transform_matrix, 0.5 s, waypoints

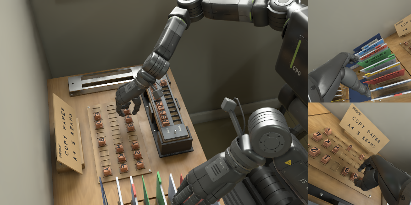R 560 -266 51, 0 0 -100, 99 -14 0, 14, tips 15 26 124, 15 68 125, 7 44 74, -10 40 66, -22 39 60. L 551 229 324, -1 0 -100, -100 0 1, 96, tips 15 12 123, 21 -106 124, 4 -106 125, -13 -107 122, -28 -104 102. Base. Camera 777 508 1015, -25 -61 -75, -93 37 1
right matrix: 0.136 0.991 0.002 0.560 0.991 -0.136 0.000 -0.266 0.001 0.002 -1.000 0.051; gripper: 0.014; thumb: 0.015 0.026 0.124; index: 0.015 0.068 0.125; middle: 0.007 0.044 0.074; ring: -0.010 0.040 0.066; little: -0.022 0.039 0.060
left matrix: 0.000 -1.000 -0.006 0.551 -1.000 0.000 -0.001 0.229 0.001 0.006 -1.000 0.324; gripper: 0.096; thumb: 0.015 0.012 0.123; index: 0.021 -0.106 0.124; middle: 0.004 -0.106 0.125; ring: -0.013 -0.107 0.122; little: -0.028 -0.104 0.102
base: 0.000 0.000 0.000

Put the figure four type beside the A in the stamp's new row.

right matrix: 0.145 0.989 0.001 0.562 0.989 -0.145 0.001 -0.267 0.001 0.001 -1.000 0.029; thumb: 0.015 0.027 0.124; middle: 0.007 0.043 0.073; little: -0.021 0.039 0.060
left matrix: 0.001 -1.000 -0.002 0.551 -1.000 -0.001 -0.001 0.229 0.001 0.002 -1.000 0.324
